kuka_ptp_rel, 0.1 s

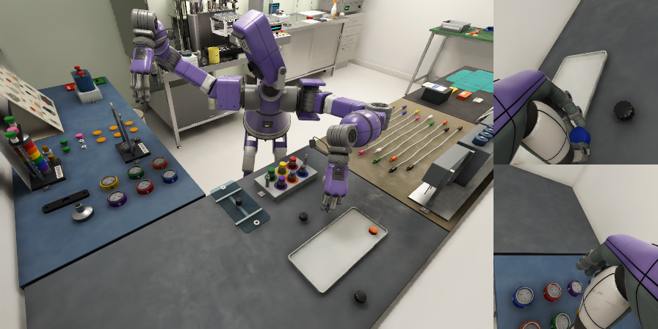R joints 54 118 23 90 -64 90 -169, 402 -418 307, 0 0 -100, 100 0 0, 96, tips 15 -12 123, 21 106 124, 4 106 125, -13 107 122. L joints 140 46 -91 93 74 -70 44, 649 183 62, 1 0 -100, -100 10 -1, 17, tips 16 -31 124, 24 -62 125, 6 -64 125, -10 -41 59. Torso joints 251. Base. Camera 1198 -40 672, -77 -4 -64, -7 100 1

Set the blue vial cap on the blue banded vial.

R: PTP_REL {A1 0.06, A2 -0.08, A3 -0.05, A4 0.11, A5 -0.06, A6 -0.01, A7 0.05}
L: PTP_REL {A1 1.38, A2 1.85, A3 0.27, A4 6.07, A5 0.12, A6 -2.18, A7 3.91}
L: GRIP(2.1)
L: SET_ring({ring_x 0.0, ring_y -0.7, ring_z -1.2})
